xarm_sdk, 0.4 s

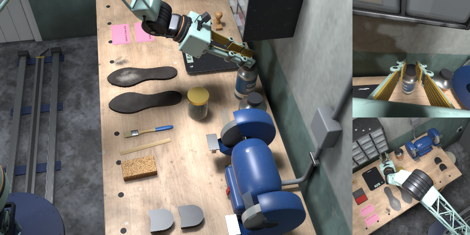R 1037 184 188, 87 -17 -45, -19 -98 1, 34. Camera 662 -812 1189, 8 61 -79, 99 -14 -1
arm.set_servo_cartesian([1036.9, 184.3, 187.9, 179.3, -63.0, -10.4])
arm.set_gripper_position(163)

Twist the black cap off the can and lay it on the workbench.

arm.set_servo_cartesian([1037.2, 180.7, 175.0, 179.7, -60.7, 6.5])
